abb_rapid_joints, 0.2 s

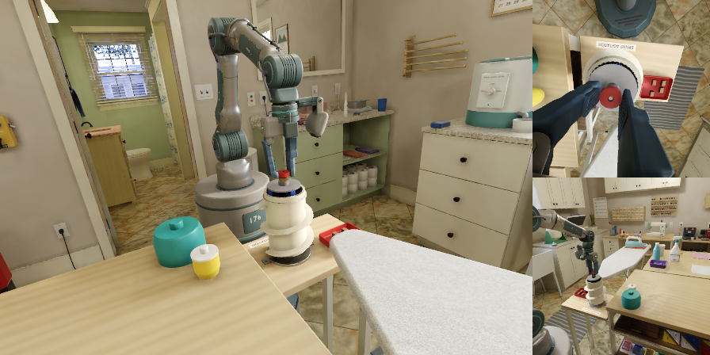R joints 16 12 105 0 64 10, 483 -130 253, -1 1 -100, 44 90 1, 32. Torso joints 70. Camera 947 -611 481, -71 62 -34, 68 73 -9
MoveAbsJ [16.2,11.5,105.4,0.5,63.5,10.0], vmax, fine, tool0;
g_MoveTo 31.5;
Set_torso [70.2];

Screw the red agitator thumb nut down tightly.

MoveAbsJ [16.4,12.5,104.0,0.0,63.4,39.5], vmax, fine, tool0;
g_MoveTo 22.4;
